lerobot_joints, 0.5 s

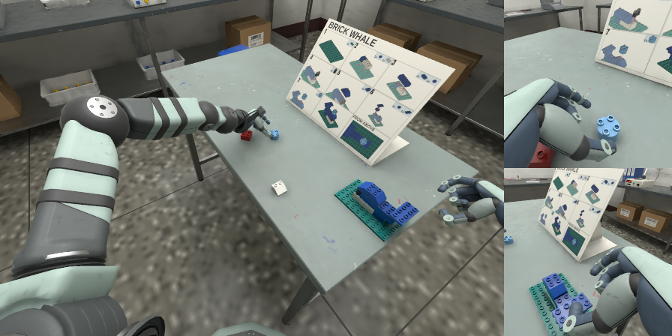R joints 154 84 39 125 41 -5 -20, 471 -238 949, 10 71 -70, 99 -13 0, 28, tips 13 11 91, 13 67 91, 5 37 62, -8 34 56. L joints 109 32 44 77 9 5 2, 704 160 841, 27 -66 -70, -92 -39 1, 35, tips 12 -6 104, 13 -72 105, 5 -37 62, -8 -34 55. Torso joints 603. Base. Camera 128 24 1332, 62 21 -76, 32 -95 0
{"right_j1.pos": 153.6, "right_j2.pos": 83.8, "right_j3.pos": 39.4, "right_j4.pos": 124.9, "right_j5.pos": 40.8, "right_j6.pos": -5.0, "right_j7.pos": -19.8, "right_grip.pos": 35, "right_thumb_x.pos": 13.0, "right_thumb_y.pos": 11.5, "right_thumb_z.pos": 90.5, "right_index_x.pos": 13.0, "right_index_y.pos": 67.4, "right_index_z.pos": 91.2, "right_middle_x.pos": 5.3, "right_middle_y.pos": 36.7, "right_middle_z.pos": 61.9, "right_ring_x.pos": -8.2, "right_ring_y.pos": 33.7, "right_ring_z.pos": 55.9, "left_j1.pos": 108.6, "left_j2.pos": 31.9, "left_j3.pos": 43.8, "left_j4.pos": 76.6, "left_j5.pos": 8.8, "left_j6.pos": 5.2, "left_j7.pos": 2.3, "left_grip.pos": 44, "left_thumb_x.pos": 12.4, "left_thumb_y.pos": -6.4, "left_thumb_z.pos": 104.2, "left_index_x.pos": 12.6, "left_index_y.pos": -71.9, "left_index_z.pos": 105.2, "left_middle_x.pos": 5.2, "left_middle_y.pos": -36.5, "left_middle_z.pos": 62.4, "left_ring_x.pos": -8.4, "left_ring_y.pos": -33.8, "left_ring_z.pos": 55.3, "t1.pos": 602.5, "forward.pos": 0.0, "left.pos": 0.0, "turn_left.pos": 0.0}

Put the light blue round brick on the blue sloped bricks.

{"right_j1.pos": 153.6, "right_j2.pos": 83.8, "right_j3.pos": 39.4, "right_j4.pos": 125.0, "right_j5.pos": 40.7, "right_j6.pos": -5.0, "right_j7.pos": -19.7, "right_grip.pos": 35, "right_thumb_x.pos": 13.1, "right_thumb_y.pos": 11.5, "right_thumb_z.pos": 90.5, "right_index_x.pos": 12.8, "right_index_y.pos": 67.4, "right_index_z.pos": 91.1, "right_middle_x.pos": 5.4, "right_middle_y.pos": 36.7, "right_middle_z.pos": 62.0, "right_ring_x.pos": -8.2, "right_ring_y.pos": 33.7, "right_ring_z.pos": 56.0, "left_j1.pos": 105.8, "left_j2.pos": 29.7, "left_j3.pos": 44.1, "left_j4.pos": 73.6, "left_j5.pos": 7.6, "left_j6.pos": 5.5, "left_j7.pos": 2.6, "left_grip.pos": 32, "left_thumb_x.pos": 12.4, "left_thumb_y.pos": -12.4, "left_thumb_z.pos": 104.2, "left_index_x.pos": 12.6, "left_index_y.pos": -66.9, "left_index_z.pos": 105.2, "left_middle_x.pos": 5.2, "left_middle_y.pos": -36.5, "left_middle_z.pos": 62.5, "left_ring_x.pos": -8.4, "left_ring_y.pos": -33.8, "left_ring_z.pos": 55.4, "t1.pos": 602.5, "forward.pos": 0.0, "left.pos": 0.1, "turn_left.pos": 0.0}
